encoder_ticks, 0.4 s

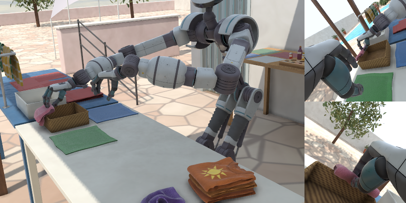R joints 93 40 -75 68 15 -29 65, 1053 -315 123, 54 -1 -84, 84 -1 54, 4, tips 17 44 153, 25 68 154, 6 69 157. L joints 93 38 -61 84 96 -47 -29, 877 62 240, 19 -33 -92, -46 80 -38, 49, tips 21 -23 153, 30 -93 154, 6 -93 154. Torso joints 453. Base. Camera 1583 1714 747, -49 -82 -30, -85 53 -5
3101,2506,1199,2818,2216,1717,2792,4,17,44,153,25,68,154,6,69,157,3112,2484,1356,2998,3141,1508,1715,49,21,-23,153,30,-93,154,6,-93,154,453,0,0,2048

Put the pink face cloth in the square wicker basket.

3122,2543,1141,2880,2316,1669,2762,0,26,80,138,29,47,144,7,53,148,3112,2484,1356,2998,3141,1508,1715,50,21,-24,153,30,-93,154,6,-93,154,453,0,0,2048
